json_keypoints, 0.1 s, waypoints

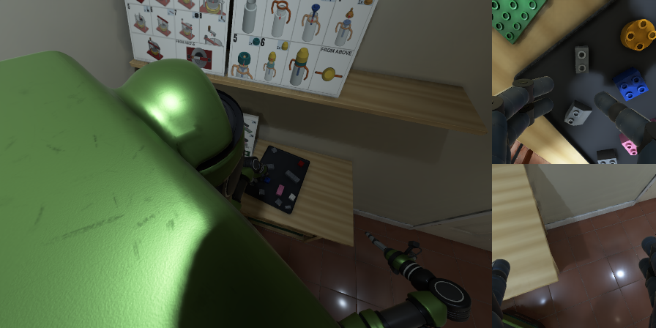R 597 -201 1054, 62 19 -76, 43 -90 13, 126, tips 0 -75 146, 12 74 147, -12 74 147. L 341 373 922, -6 2 -100, 98 -18 -6, 40, tips 0 29 145, 12 -28 147, -12 -28 146. Base. Head 58 59. Camera 68 57 1805, 27 44 -86, 85 -53 0
{"right": {"points": [522.9, -223.7, 1145.8, 566.0, -135.6, 1045.3, 628.5, -266.4, 1063.6], "thumb": [0.0, -74.9, 145.6], "index": [11.5, 73.7, 146.7], "middle": [-11.5, 73.7, 146.7]}, "left": {"points": [347.7, 371.0, 1041.9, 370.3, 367.9, 920.3, 311.2, 378.5, 924.0], "thumb": [0.0, 29.0, 145.0], "index": [11.5, -28.2, 146.8], "middle": [-11.5, -28.2, 146.4]}, "base": [0.0, 0.0, 0.000], "head": [1.017, 1.034]}

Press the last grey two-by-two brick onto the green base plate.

{"right": {"points": [522.7, -223.9, 1145.7, 565.9, -135.8, 1045.2, 628.5, -266.5, 1063.6]}, "left": {"points": [368.7, 281.8, 1040.6, 385.8, 258.3, 920.3, 346.1, 304.0, 921.0], "thumb": [0.0, 29.0, 145.1], "index": [11.5, -27.8, 146.7], "middle": [-11.5, -27.7, 146.4]}, "base": [-0.2, 0.1, 0.000], "head": [1.007, 1.034]}
